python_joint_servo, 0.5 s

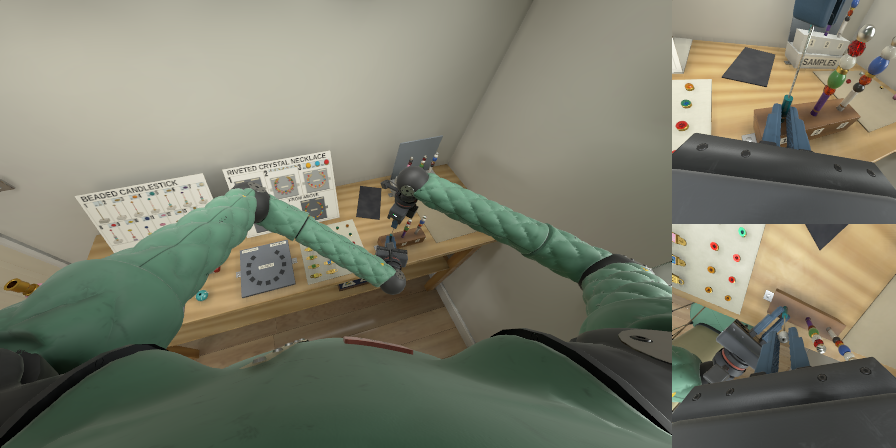R joints 33 51 -53 123 55 -97 6, 583 -241 178, 0 0 -100, 78 -62 0, 15. L joints 61 1 -123 98 -16 -93 -63, 576 -239 70, 92 -20 -33, -21 -98 0, 10. Torso joints 900. Base. Camera 134 -8 847, 56 -2 -83, -4 -100 0
right.servo_j([0.567, 0.888, -0.928, 2.138, 0.967, -1.685, 0.112])
right.gripper.move(0.015)
left.servo_j([1.060, 0.024, -2.148, 1.716, -0.271, -1.621, -1.103])
left.gripper.move(0.010)
torso.move(0.900)
base.move(0.000, 0.000, 0.000)

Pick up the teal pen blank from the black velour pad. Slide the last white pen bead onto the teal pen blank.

right.servo_j([0.558, 0.886, -0.935, 2.127, 0.953, -1.671, 0.106])
right.gripper.move(0.011)
left.servo_j([1.059, 0.025, -2.147, 1.717, -0.266, -1.617, -1.104])
left.gripper.move(0.000)
